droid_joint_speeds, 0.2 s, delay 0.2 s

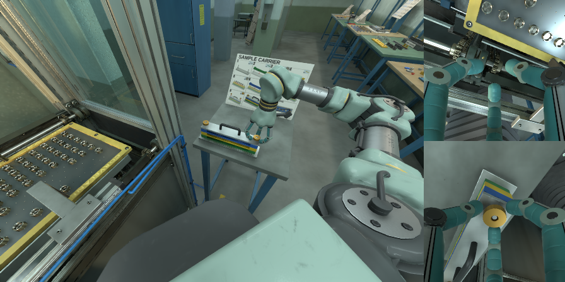R joints 73 75 -66 118 -132 122 54, 386 -399 100, 0 0 -100, -59 81 1, 34, tips 0 -25 146, 22 12 146, -22 12 147. L joints 120 82 -96 111 -134 144 -25, 349 470 225, 0 0 -100, 100 2 0, 32, tips 0 24 147, 21 -12 147, -20 -12 147. Torso joints 398. Base. Head -27 47. Camera 95 -36 532, 61 -31 -73, -45 -89 0

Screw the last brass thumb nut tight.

[0.21, -0.01, -0.25, 0.01, 0.04, -0.06, -2.09, 0.76, 0.000, 0.000, 0.000, 0.000, 0.000, 0.000, 0.000, 0.000, 0.000, 0.00, 0.00, 0.00, 0.00, 0.00, 0.00, 0.00, 0.78, 0.000, 0.000, 0.000, 0.000, 0.000, 0.000, 0.000, 0.000, 0.000, 0.000, 0.000, 0.000, 0.00, 0.00, 0.00]
